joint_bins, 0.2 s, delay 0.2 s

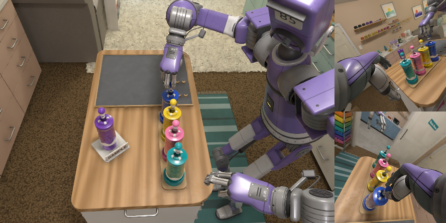R joints 102 53 -57 123 91 -77 9, 422 -93 220, 1 0 -100, 50 87 1, 14, tips 15 31 124, 25 59 126, 6 61 125, -10 43 56. L joints 85 113 -62 124 143 -36 -39, 381 322 224, 21 -36 -91, -80 47 -37, 85, tips 15 4 124, 24 -97 125, 7 -97 125, -10 -40 66. Torso joints 454. Base. Camera 622 542 849, -18 -62 -76, -97 23 5

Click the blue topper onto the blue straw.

129 127 129 127 129 127 128 0 128 128 128 128 128 128 128 128 128 128 128 128 128 128 128 128 128 128 128 227 128 128 128 128 128 128 128 128 128 128 128 128 128 128 128 128
